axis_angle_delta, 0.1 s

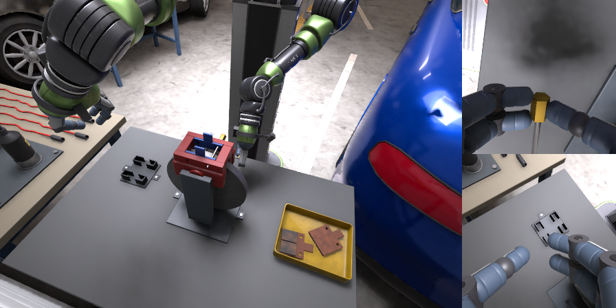R 640 -208 349, -36 -40 -84, -86 49 13, 17, tips 0 -18 145, 12 17 147, -12 17 147. L 405 71 79, 2 -8 -100, 98 20 1, 10, tips 0 14 129, 12 -13 130, -12 -13 131. Base. Camera 913 181 675, -64 -18 -74, -31 95 3

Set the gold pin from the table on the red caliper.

right position: 0.0 0.0 0.0; gripper: 1.8; thumb: 0.0 -0.1 -0.1; index: 0.0 0.0 0.0; middle: 0.0 0.0 -0.1
left position: -1.9 -0.9 2.8; rotation: -0.26 0.27 0.93 14.0; gripper: 0.0; thumb: 0.0 -0.4 -0.2; index: 0.0 0.4 -0.1; middle: 0.0 0.5 -0.3
